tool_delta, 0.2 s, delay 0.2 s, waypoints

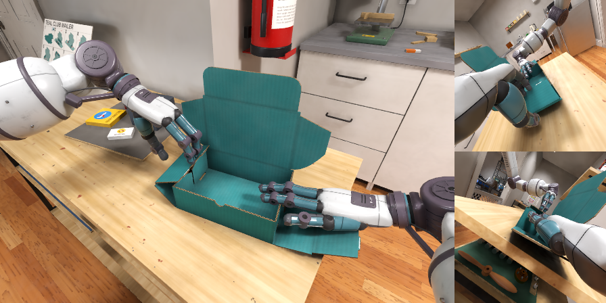R 154 464 302, -47 87 14, -80 -48 36, 33, tips 72 128 92, 38 177 119, 7 186 129. L -134 348 437, 25 96 -11, -87 27 40, 64, tips 21 -18 153, 30 -106 154, 6 -99 154. Base. Camera 441, -2 62 79, 100 3 0

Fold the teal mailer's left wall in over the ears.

R501495509504501501485t500500500i504494507m496499502 L499514524533499499496t500500500i500509500m500500500 B500500500
